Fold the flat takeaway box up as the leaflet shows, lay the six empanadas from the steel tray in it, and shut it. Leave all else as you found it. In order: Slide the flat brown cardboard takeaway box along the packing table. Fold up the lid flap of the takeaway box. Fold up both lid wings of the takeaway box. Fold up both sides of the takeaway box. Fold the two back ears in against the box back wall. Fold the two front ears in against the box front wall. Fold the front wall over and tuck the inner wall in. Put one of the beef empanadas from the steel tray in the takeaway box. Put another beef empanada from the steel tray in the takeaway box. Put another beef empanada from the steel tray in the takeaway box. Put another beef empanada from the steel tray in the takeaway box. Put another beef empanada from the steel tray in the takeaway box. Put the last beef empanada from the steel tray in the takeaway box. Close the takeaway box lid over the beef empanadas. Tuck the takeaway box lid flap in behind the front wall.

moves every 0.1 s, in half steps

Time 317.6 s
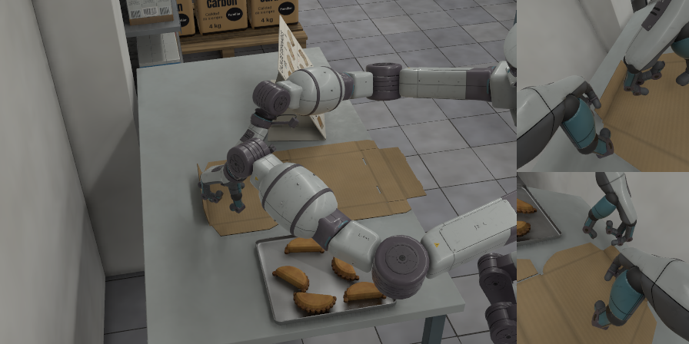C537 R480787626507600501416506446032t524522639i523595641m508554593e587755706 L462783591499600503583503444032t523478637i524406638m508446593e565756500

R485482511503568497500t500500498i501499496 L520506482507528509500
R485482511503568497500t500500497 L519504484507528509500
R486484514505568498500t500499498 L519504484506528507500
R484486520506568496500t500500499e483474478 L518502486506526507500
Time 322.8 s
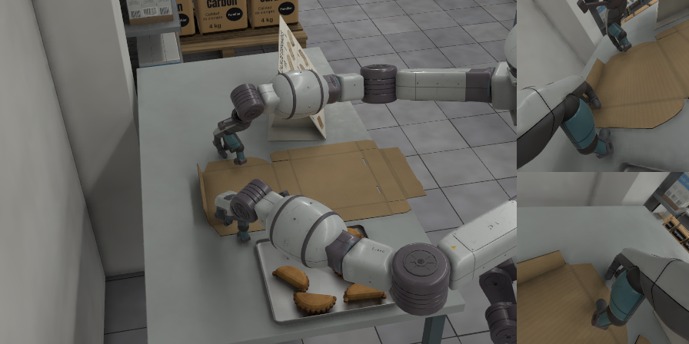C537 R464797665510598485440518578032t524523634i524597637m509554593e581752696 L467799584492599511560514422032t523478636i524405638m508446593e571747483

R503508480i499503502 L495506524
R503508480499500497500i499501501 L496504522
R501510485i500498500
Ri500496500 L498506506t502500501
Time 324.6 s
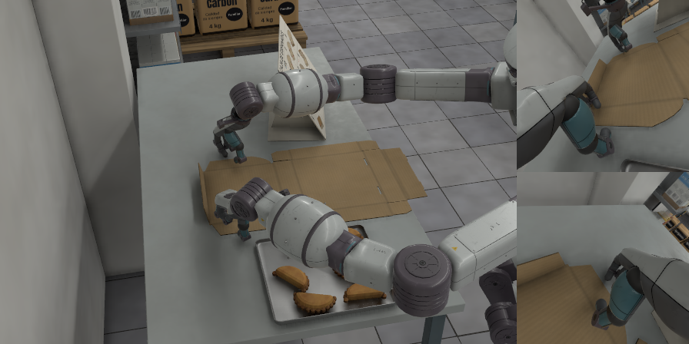C537 R464797667511598485441519578030t524523634i525593636m509554593e581752697 L467796583492599511560514422032t524478637i524405638m508446593e572746482

L502498501
hold
hold
hold
Re499488502
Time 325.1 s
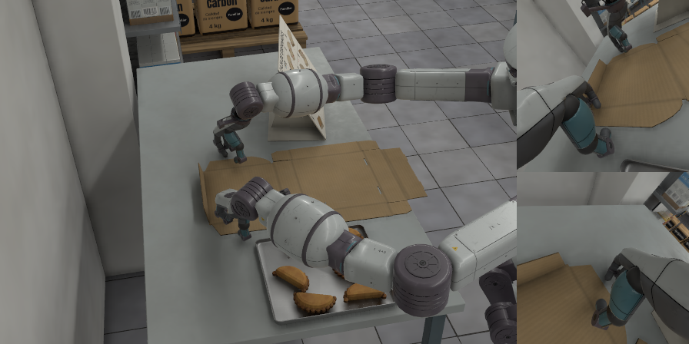C537 R464797667511598485441519578030t524523634i525593636m509554593e581752697 L468796583492599511560514421032t524478637i524405638m508446593e572746482

Re499472508
Re499458513
Re498454512
Re500452511
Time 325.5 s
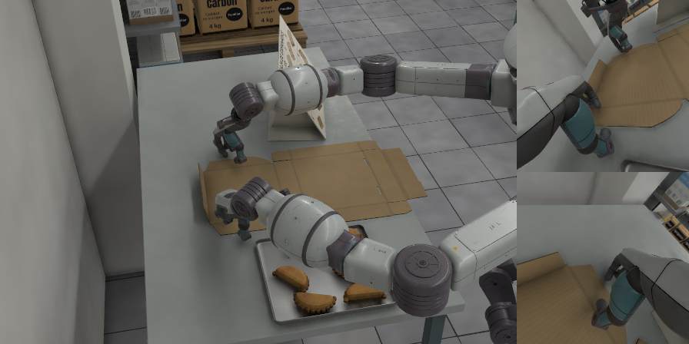C537 R464797667511598485441519578030t524523634i525593636m509554593e581744699 L468796583492599511560514421032t524478637i524405638m508446593e572746482

R500500500e498454506
Re499450504
Re497450501
Re496450499
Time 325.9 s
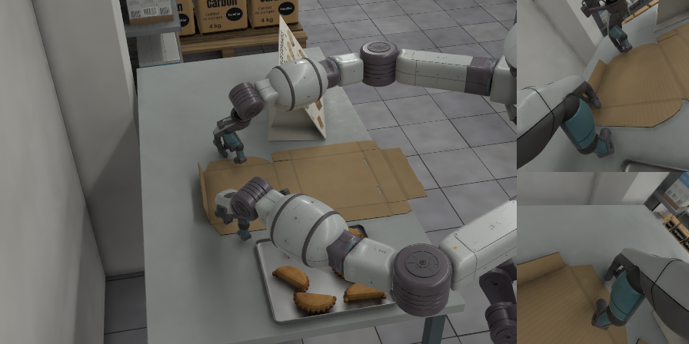C537 R464797667511598485441519578030t524523634i525593636m509554593e580734699 L468796583492599511560514422032t524478637i524405638m508446593e572746482

Re497454497
Re501462498
hold
hold
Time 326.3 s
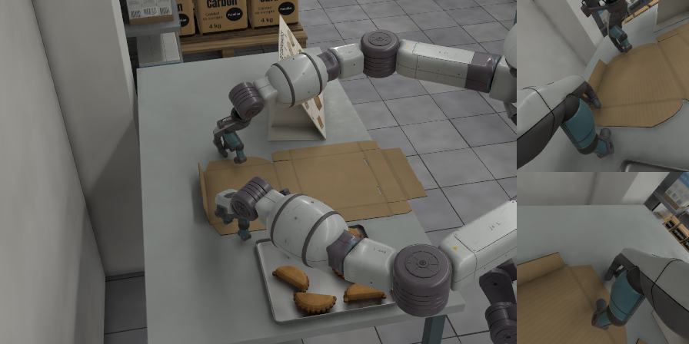C537 R464797667511598485441519578030t524523634i525593636m509554593e580727699 L468796583492599511560514421032t524478637i524405638m508446593e572746482

hold
hold
R502502501 L500506500500502500500
R506504500500502500500 L499512504
R506508500 L496516505500502500500
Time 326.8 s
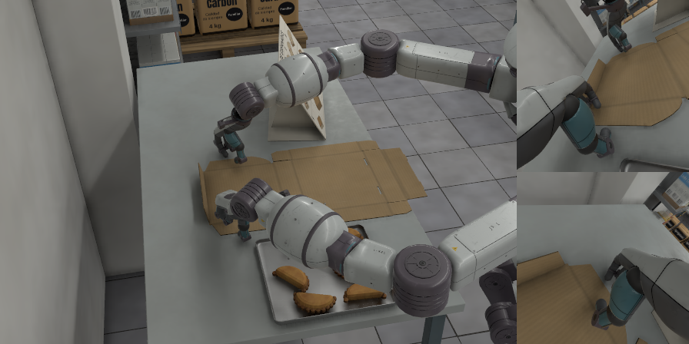C537 R464797667511598485441519579030t524523634i525593636m509554593e580727700 L468797583492599511560514421032t524478637i524405638m508446593e572747482

R506508500 L496514505500502500500
R504506500499502497500 L499512504500502500500
Ri499501501 L500510506
R501504492 L498506510
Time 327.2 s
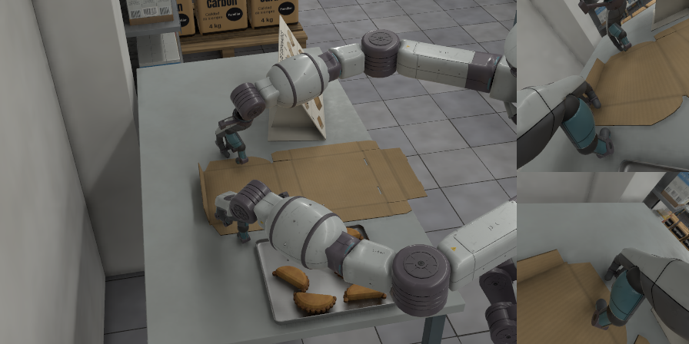C537 R465798667511598484442519579030t524523634i525592635m509554593e581727700 L467799584492599512559514420032t523478636i524405638m508446593e572748483

R501506485 L496504516
R503504480 L496504522
R503504475i500501501 L495504524
R501504481 L496504516
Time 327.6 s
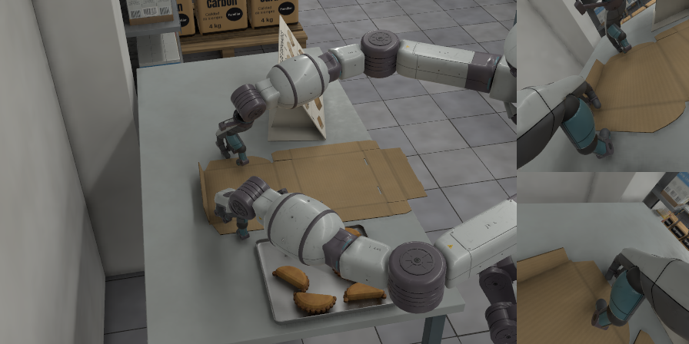C537 R466797664511598485443519580031t524523634i524596636m509554593e580727699 L467798587492599511559514420034t523479637i524405638m508446593e570748486

R499506485i500498501 L498506512
hold
Ri501494500
Ri501493499 Lt503497499
R500510483i501492499 L498506512
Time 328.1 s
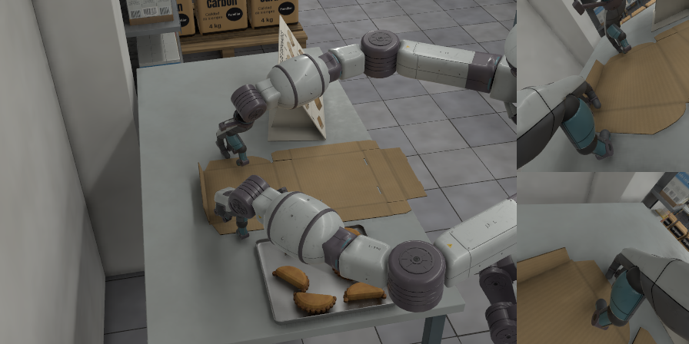C537 R466797664511598485443519580032t524523634i523598637m509554593e580727699 L467798587492599511559513420035t522480637i524405638m508446593e570748486

R501508475i501491499 L497506518t503497498
R501508468503496503500i501489499 L498506523497500497500t504496498
R503506465508496507500i502487498 L497504525490500492500
R503504465517496513500i503483497 L494500526482500487500t506494497
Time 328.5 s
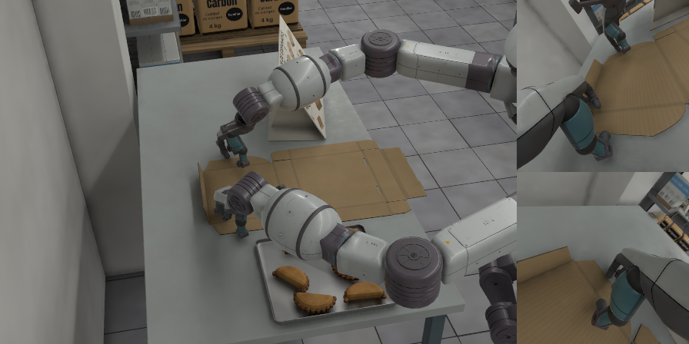C537 R466797662508599489443514581035t524523634i523604638m509554593e580726699 L466798588495600507558509419036t521482638i524405638m508446593e568747489

R505500465524494516500i503480496 L494496528475498482500t506492496
R505494465529494520500i504477494e497476486 L495488530472498479500
R505490464528494521500i504474493e493476480 L499484532470498478500t507490494
R505490482527498519500i500499499 L497486518471498480500t501499499
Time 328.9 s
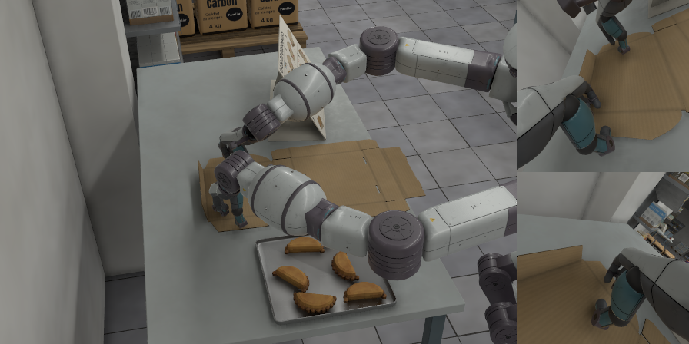C537 R466796657494600508442490581025t524523634i526583633m509554593e579722696 L466797592510599488558485420029t527475634i524405638m508446593e561739505

R501490492520498514500i498509503 L498486512480498486500t498503502
R497494507502498501500i498511503 L501492496496498499500t497504502
R496496528483500487500 L505494476517500513500e520508435
R494496543472500479500 L506498462528500521500t499501501
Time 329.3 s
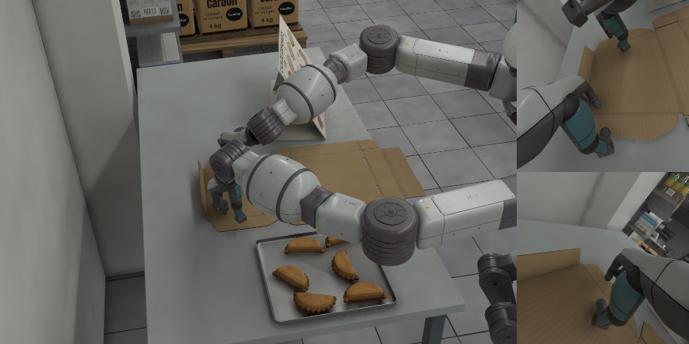C537 R466794659492599511441487580030t524523634i524592636m509554593e579722696 L466795592512598485558481421032t524478636i524405638m508446593e560737506

R493498542468500477500 L506498462532500523500
R492504538468500477500 L508508469532500523500
R493512529470500478500 L505514476532500523500
R496510516478500485500 L504512484524500516500
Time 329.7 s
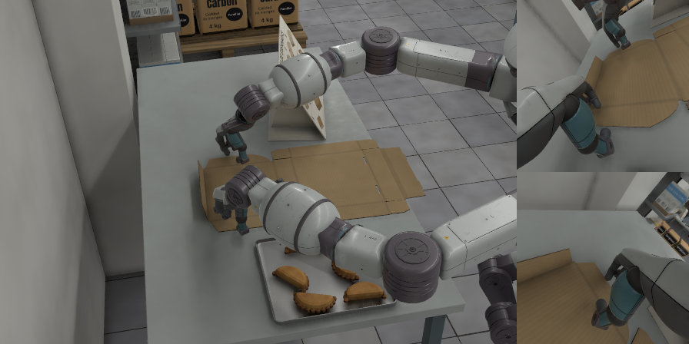C537 R465795666509599489441515580030t524523634i524593636m509554593e581725700 L467796586495600506559508419032t524478637i524405638m508446593e569745487

R498504506
hold
hold
Re502492501
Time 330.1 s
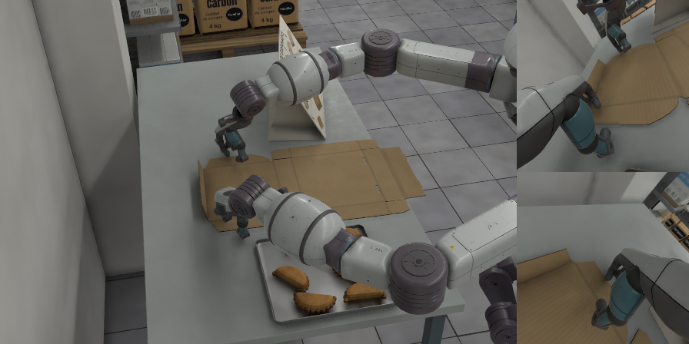C537 R465795666511598484442520579030t524523634i524593636m509554593e581727700 L467796585492599511558514420032t524478637i524405638m508446593e571748484

R500502500e498476495
Re497458490
Re497450486
Re496446481
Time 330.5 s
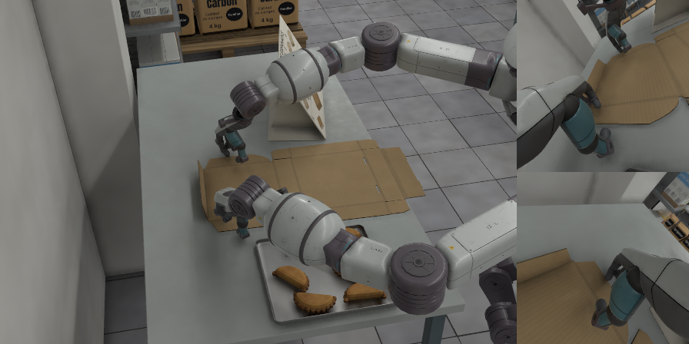C537 R465796666511598484442519579030t524523634i524593636m509554593e580719699 L467797585492599511558514420032t524478637i524405638m508446593e571748484

Re497448480
Re497452475
Re495452473
Re495440462
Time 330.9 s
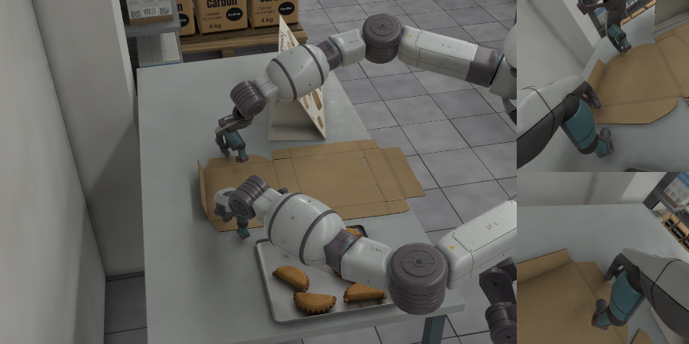C537 R465795666511598484442519579030t524523634i524593636m509554593e580713696 L467796585492599512558514420032t524478637i524405638m508446593e571748484

Re496432456
Re494430455
R500502500e494402431 Le500500500
Re492370398
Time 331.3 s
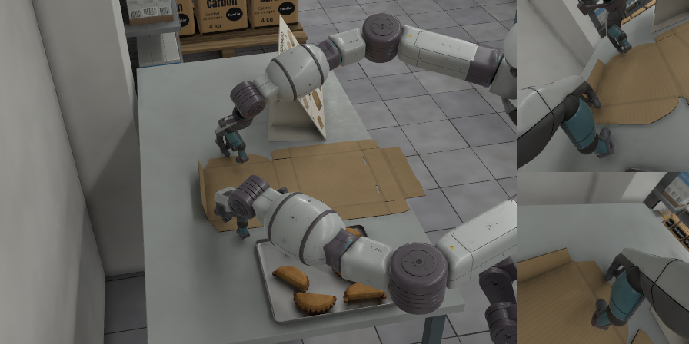C537 R466797666512598484441520578030t524523634i524592635m509554593e580709693 L467796585492599511558514420032t524478637i524405638m508446593e571748484

R498492506502502501500e493386399
R498492510i500501501e498438437 L500502496
hold
hold
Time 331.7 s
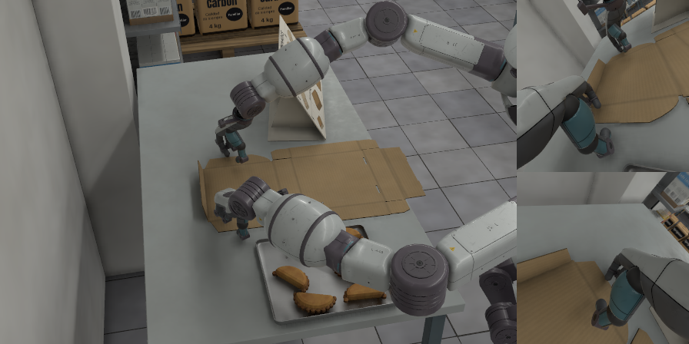C537 R465795666511598485442519579030t524523634i524593636m509554593e579694680 L467797584492599512558514420032t524478637i524405638m508446593e571748484

hold
hold
R499496508 L496498499
R497496520500502500500e502510518 L493498502499500502500
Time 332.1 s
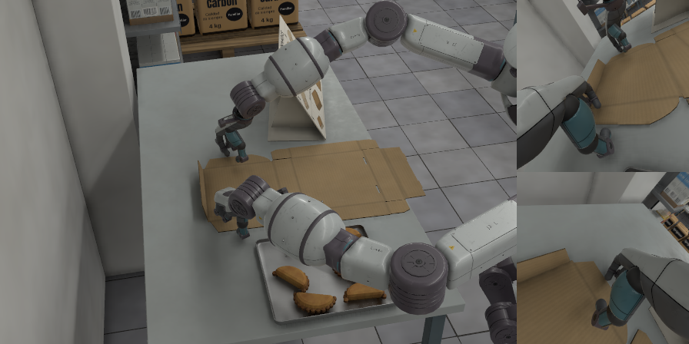C537 R465795667511598485442519579030t524523634i524593636m509554593e579694681 L467796585492599512558514420032t524478637i524405638m508446593e571748484

R495498524e500516522 L492498505
R496500516500502500500e502514518
R498500506
R500498500
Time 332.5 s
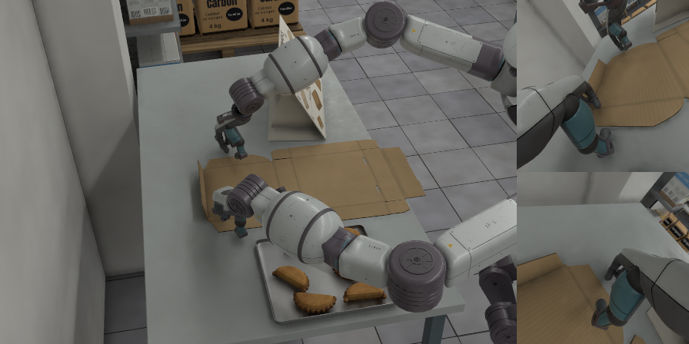C537 R464795670511598485443519580030t524523634i524593636m509554593e580697684 L465796586491599511558514420032t524478637i524405638m508446593e570747485

hold
hold
R499502502 L499502502500502500500
R500508500 L499506504
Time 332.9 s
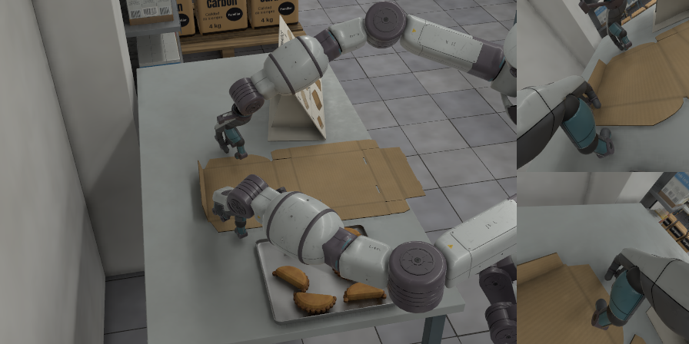C537 R464795670511598485443519580030t524523634i524593636m509554593e579697684 L466796586491599511558514420032t524478637i524405638m508446593e570748485

R501514498 L500512504
R501516496 L501514503
R501514498 L501514503
R501510498 L500510504
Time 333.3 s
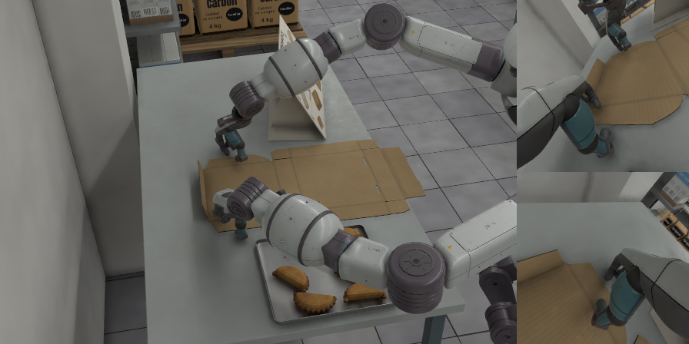C537 R465797670511598485443519580030t524523634i524593635m509554593e579698684 L466799586491599511557514419032t524478637i524405638m508446593e570749486

R500508496 L500508506501500498500
R500506489 L498508510
R503504482 L496506516
R503502475 L496504522
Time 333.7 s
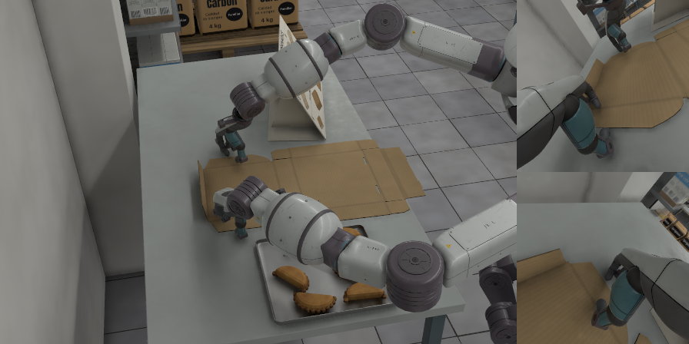C537 R465797668511598485443518580030t524523634i524593635m509554593e579698683 L466799588492599511558514419032t523478636i524405638m508446593e569749488

R502502477 L496504522
R500504483i500499501 L498504516t501500500
R501506487498498499500
Ri501494500 Lt503497499
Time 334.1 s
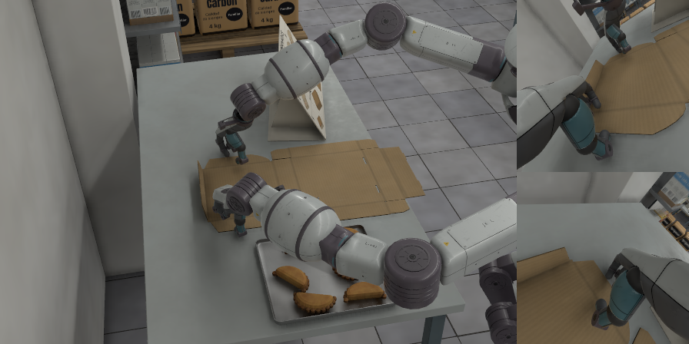C537 R465797666510598485443518580033t524523634i523598637m509554593e579697682 L465798590492599511557513419035t521481637i524405638m508446593e569749489

R499508491i501492500
R500508489 Lt504496499
R501508481i501491499 L498508516
R502508471i501490498e497506497 L496506522t505496498
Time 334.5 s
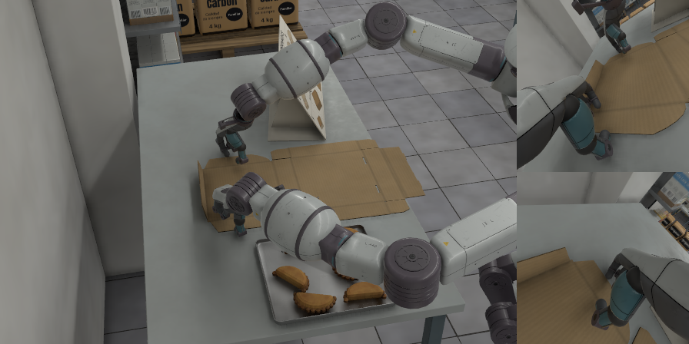C537 R465796665510598485444518581034t524523634i523600638m509554593e579697682 L465798590492599511557513419035t521481638i524405638m508446593e568749489

R503508465504498501500i502488498e498502493 L496506528497500497500t505495498
R503508465510496508500i503484497e501492492 L495504530490500492500t506494497
R503504465518494513500i503480496e501484485 L494500532482498487500t507492496
R504502467523494517500i504475494e500484483 L497494531475498482500
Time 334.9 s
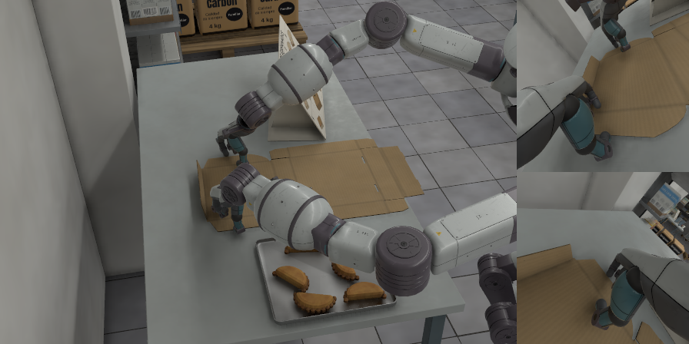C537 R465797663503600497443504582038t524523634i522608639m509554593e579696681 L464799592500600500557500418037t521483639i524406638m508446593e565746496

R505494464526496521500i505472493e498486478 L498488533472498479500t508490494
R506490462528494521500i505469491e498490478 L500484534470498478500t508489493
R505488459525492518500t501500500i506466489e497494480 L499482536475498482500t508488492
R503492465517492513500t500500501i506464488e496506494 L500482534483496489500t509487491
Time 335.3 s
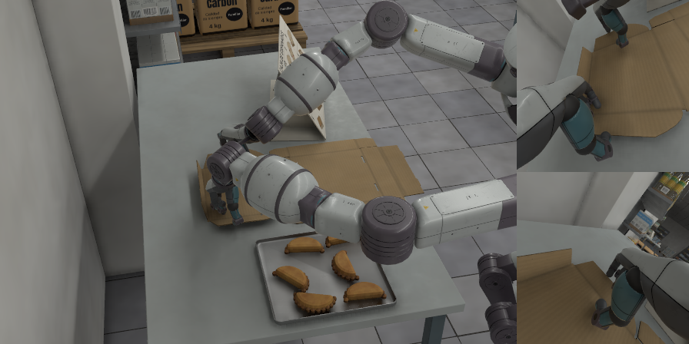C537 R465793662489598516445480581036t524523634i522606638m509554593e579694678 L465796593514597481555477420037t521483639i524406638m508446593e559738511

R499500485497492497500t499500500i507463486e501522530 L502490516502496501500t509486491
R496514509477494483500t499500500i506464487e507544567 L504502495518496513500t509487491
R494522526467494475500i506467488e511556579 L503512480529496520500
R496528528465494474500e508562569 L504514478532496523500t506493495
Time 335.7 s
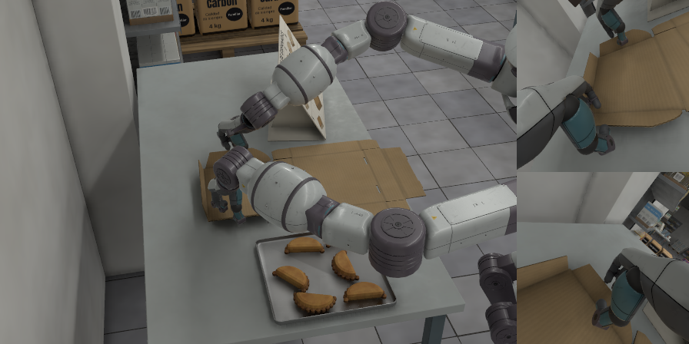C537 R465791666498600502443497582022t523523634i528577626m509554593e580700688 L465794590504600494557492418027t527473631i524406638m508446593e562739503

R496532522465494474500i502487498e503560548 L503518480534498524500t505496498
R496530516468496477500i500497504 L504516484533498521500t503498500
R498518510480498486500i497511508 L502514488521498512500t498504504
Ri496517509 L500504494509498505500t494507506
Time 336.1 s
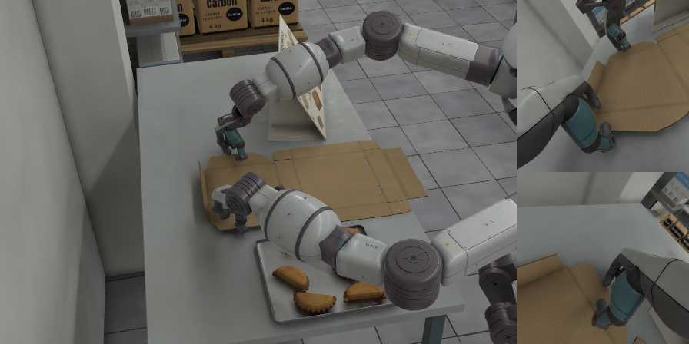C537 R465795668511598484443519580021t524523634i527575630m509554593e580710695 L465796588493599511557513419026t529472632i524406638m508446593e569748488

R502498501i496522508 Lt497508506
Ri497519505 Lt496507504
Ri498510502 Lt495505502
Ri500502500 Lt495504501
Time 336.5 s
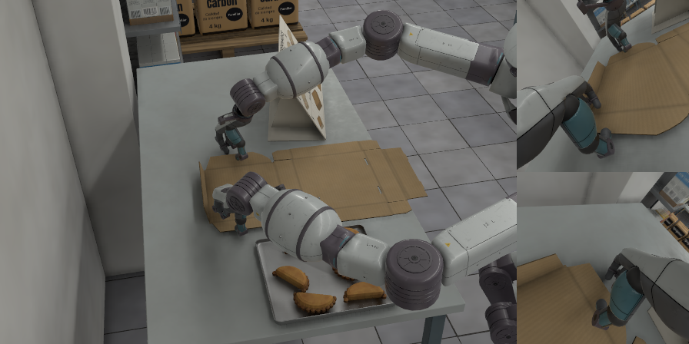C537 R465795669511598484443519580031t523523634i524595636m509554593e581710695 L465796588492599511558514419033t523479637i524406638m508446593e569748488

R499500497i500498500 Lt495502501
R497502497 Lt498502500
Ri500499500 Lt500501500
Lt502500500
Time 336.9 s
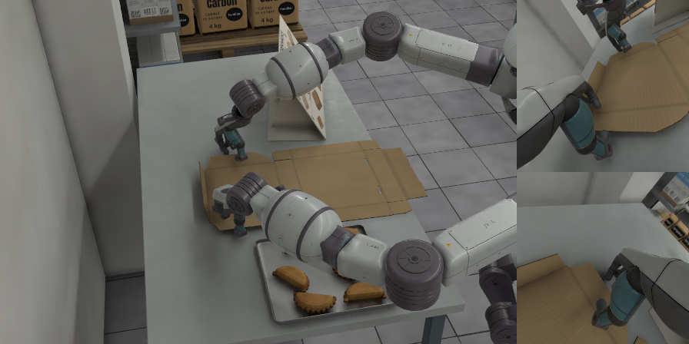C537 R464796668511598484442519580030t524523634i524594636m509554593e580710695 L465797588492599511558514419035t521481637i524406638m508446593e569748487

L500500500t503498499
hold
R503500497501500498500 L503502497
R509506488 L508510490
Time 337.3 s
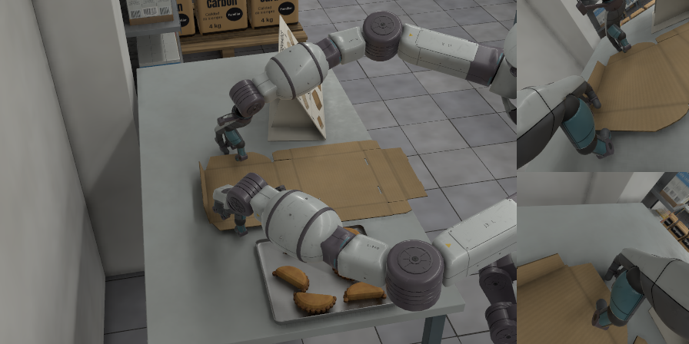C537 R465796668511598484443519580030t524523634i524594636m509554593e580710695 L466797588492599511558514419033t524479636i524406638m508446593e570748487

R511510476504500501500 L508514495498498499500
R510508468509500505500 L502512511493498495500
R509506460511500506500 L498504527488500491500
R506506462509500505500 L494500534483500487500
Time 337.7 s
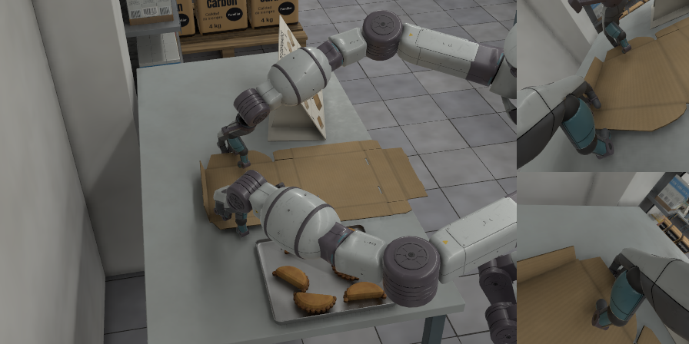C537 R467797662508599490442513581031t524523634i524596637m509554593e580709693 L466799589496600506559507419034t523480637i524406638m508446593e568748490

R505506465507500505500i500498499 L492496531478500485500
R505506465i501495498 L495494535473500481500t502497500
R504512467i501492498m499499499e494494483 L497488537476500484500e465456576
R502516473i502488497 L496488539486500491500t505494498
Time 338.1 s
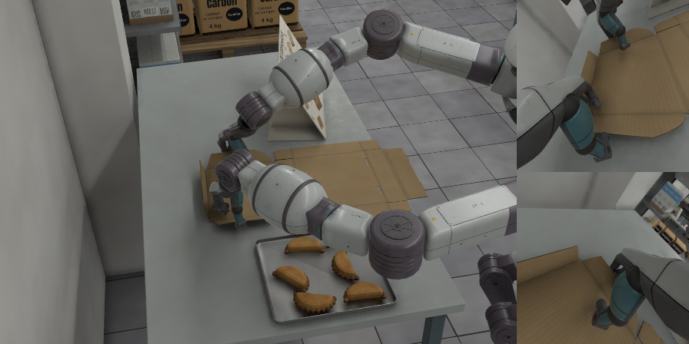C537 R467796659506600493443509582036t524523634i523602638m508557595e579707690 L466796593507599490558487419038t519484639i524406638m508446593e562741503

Ri502486496 L495488541502500501500t507492497
Ri503484496 L496492539517500513500t508491496
Ri502485495m500498498 L496490528526498521500t505493497
Ri502486495 L499482525532498523500t505494497
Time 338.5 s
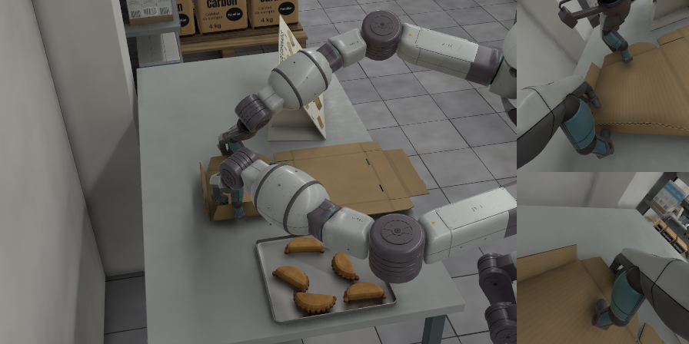C537 R467797658506600492443510582032t524523634i524597637m508554593e579707689 L465793598498600502558502419034t523479637i524406638m508446593e562742501

L502484529532498523500t504494497
Ri502486495 L501490532532498523500
L502496535531500520500t506492496
Ri503485494 L502498533529500520500t508490495e518536475
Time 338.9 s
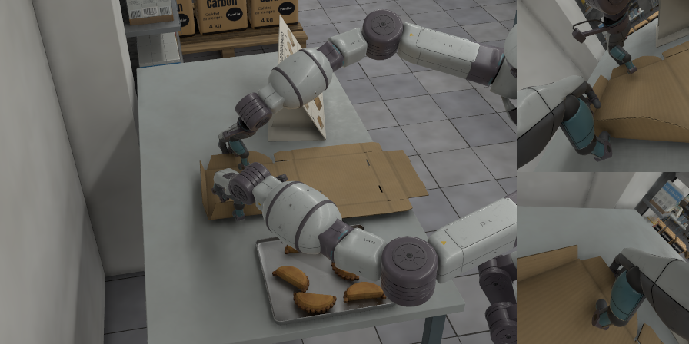C537 R467796659506600493444510582032t523523634i524597637m508554592e579707690 L464791601484596522555527421037t519483639i524406638m508445593e567750492

Ri503484494 L503502527516498508500t509489494
Ri503483493 L502508511496496494500t511488493
Ri503483493m500499500 L500516500480496484500t509490494
Ri502488493m500500502 L497524480475496482500t505497498
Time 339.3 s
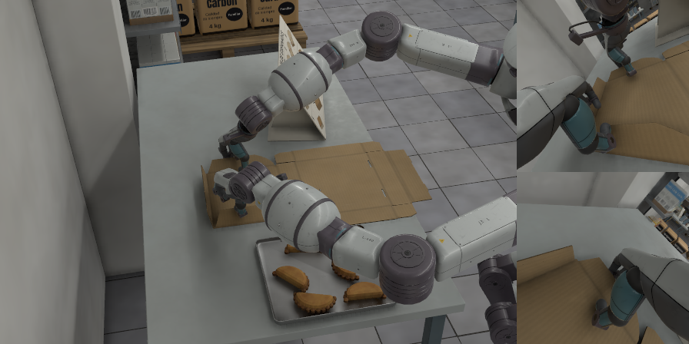C537 R467798657507599492443510581026t524523634i525588635m508552589e578707689 L465793601488598516557520420025t530471631i524406638m508446593e567749492

R501496498501498503500m500501504 L501530481477498483500t502500501
R499496502504498506500i501493495m500502504 L501538487482500487500t499503502
R498494506511498511500i501494496m500502505 L500538494486500491500t497504503
R498490510521498517500i501495496m500503505e503496508 Lt497506503
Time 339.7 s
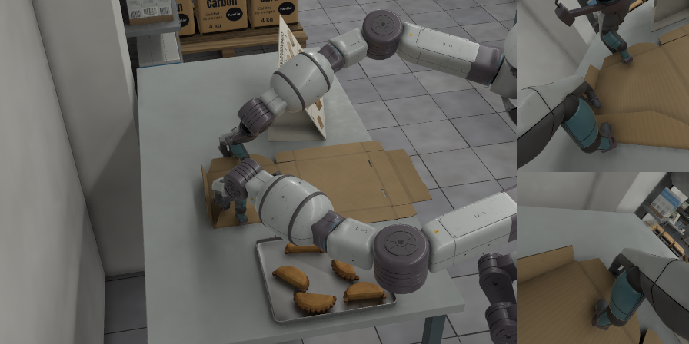C537 R467797657503600498441503581026t523523634i525587635m509552590e578706688 L465798599497600505558506419025t529471632i524406638m508446593e564747498

R499486504523500519500t501500500i501496496m500502504e500500504 Lt496507504
R501486492516500515500i501497496m500502504e503492499 Lt497507504
R501480481502500505500i501497496m500502505 Lt497507504
R502482477486500492500i501498496m500503505 Lt496506504
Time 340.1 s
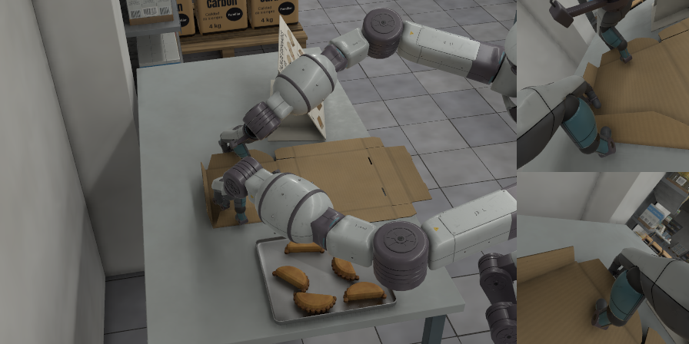C537 R467793656498600506442494581028t524524634i525591636m509554592e579705688 L465798599497600504558505419032t526478635i524406638m508446593e564745499

R500484477474500484500i501497495 Lt495505504
R497484480470500482500i501496495m500502504 Lt495503503
R497486480468500482500 Lt496502503
R500490478467500481500
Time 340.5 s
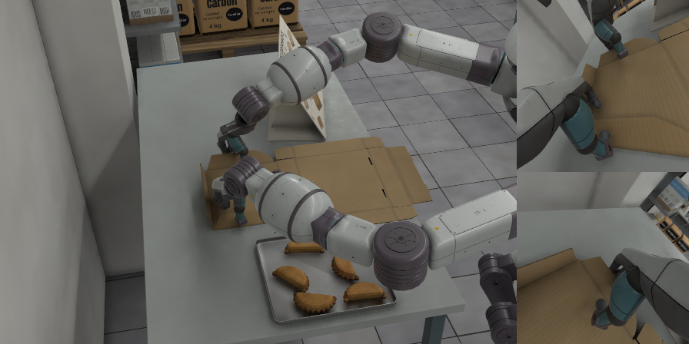C537 R468790652513598485444520580032t525523634i524596636m509555594e578709689 L465797599497600504558505419035t521481638i524406638m508446593e564745499

R498494476467500481500m499500502 Lt500500502
R497500473469498480500t499500500i502489494
R498504476476498484500 Lt503498500
R498504482486498492500i503485494m500500502
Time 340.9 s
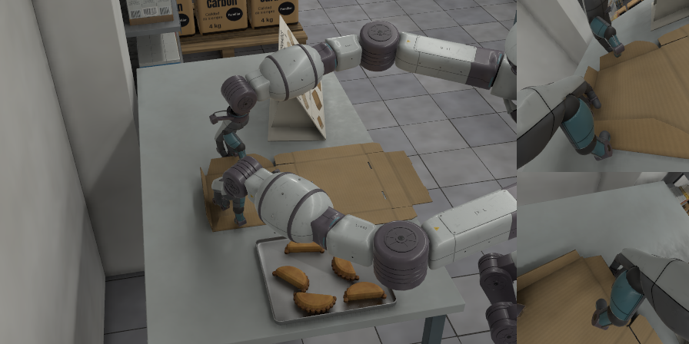C537 R469789648525591467448541575033t524524634i523600636m508554593e577715687 L465797598498600504558504419035t521481638i524406638m508446593e564745499

Ri503483494 Lt504497499
Ri503484494 Lt504497499
Ri503483494 Lt504497499
Rm500502503
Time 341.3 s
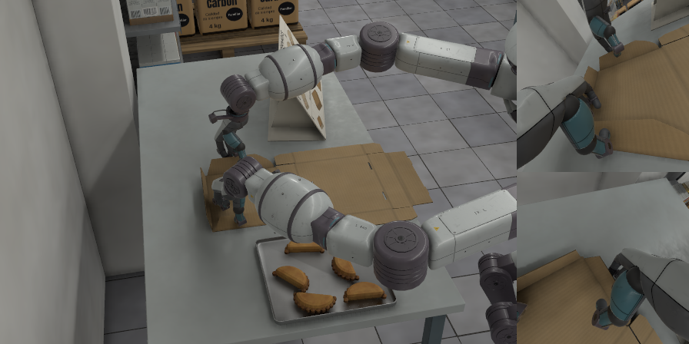C537 R469789648526591466448542574030t524524634i524595635m508553592e576715687 L465798598497600504558504419032t522478637i524406638m508446593e564745499

R500502489i502484495 Lt504499500
Rm500502504
hold
Ri502486496m500502504
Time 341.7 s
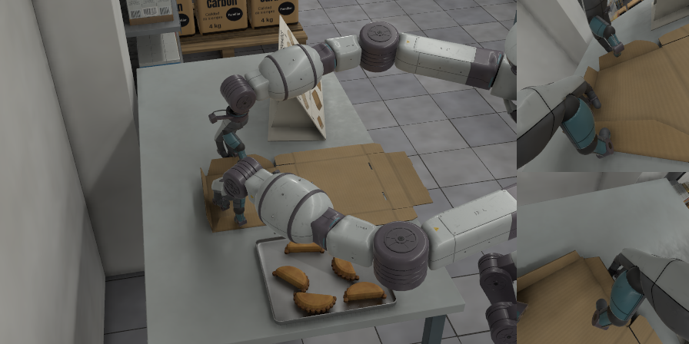C537 R469789648525591466448542574029t524524634i524593635m509554592e576715687 L465798598497600504558505419032t523478636i524406638m508446593e564745499

hold
R500502496i502487496 Lt501502505i499498503
R497506514 L500508500t500507511i498496508
R494508534i501491497 L502502494t501509515i497492514
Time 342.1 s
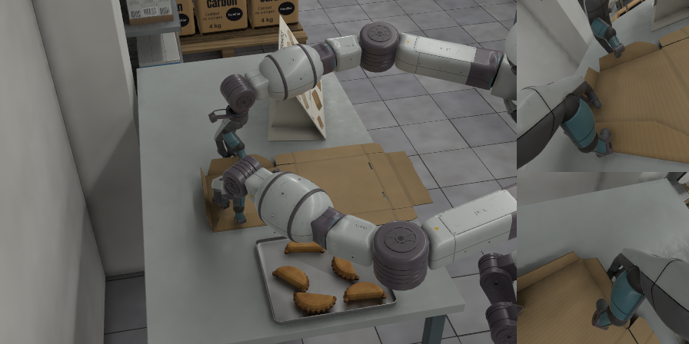C537 R468789650526591466448542574026t524524634i526585633m509555595e577716688 L465796598497600504558505419033t523477641i522402644m508446593e564745499

R493510540501500503500i501495498 L505488482t502510515i499495512
R495512536506500507500i500499499 L506476472t502514509i500491507
R497514531517498513500i500502500m500499498 L509462476t499516503i500490502
R501512526523498517500i499504502 L514448486502498501500t501513500i500487501
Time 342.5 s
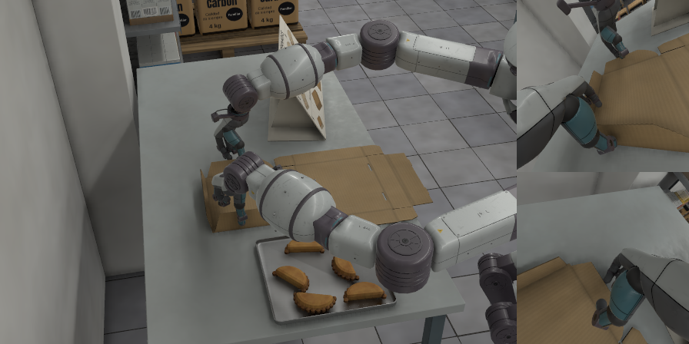C537 R467792657520594473445534576025t524524634i526584632m509555595e578716692 L467789594497600504559505419055t524492653i521389654m508446593e565743495

R503508520523498517500i499507503m500499498e510472514 L519450496500494500500t499514500i500488500e505470482
R501508520520500514500i498508503 L518460503500486500500t498513500i500493501
R500506511514500509500m500500499 L521474508500476500500t497512500i500490499
L524488511499468497500t498509499
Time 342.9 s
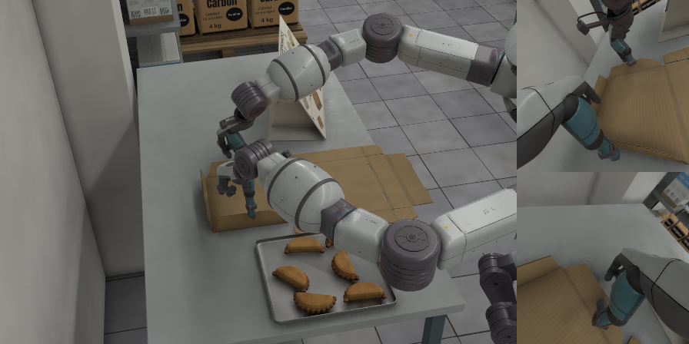C537 R467794661512598484442520579029t524524634i524592636m509555593e580712695 L470782595497600504566505425076t522507653i521377655m508446593e567737491

L525490512497464497500
Ri500501500 L527490514497462497500
L527490514499462497500i500499500e501476498
L525492514498464499500
